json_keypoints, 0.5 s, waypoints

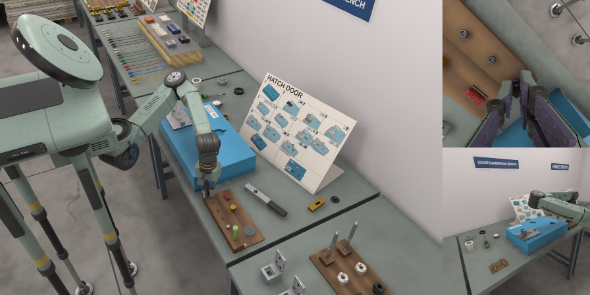R 492 -198 53, 0 0 -100, -71 71 0, 8. Base. Camera 153 -980 1042, 33 67 -67, 89 -45 0
{"arm": {"points": [491.9, -198.8, 172.6, 502.0, -208.5, 52.5, 481.9, -188.5, 52.6]}, "base": [0.0, 0.0, 0.000]}

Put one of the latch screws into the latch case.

{"arm": {"points": [492.6, -196.8, 216.0, 502.1, -206.1, 96.0, 483.1, -187.2, 96.1]}, "base": [0.2, -0.1, 0.000]}
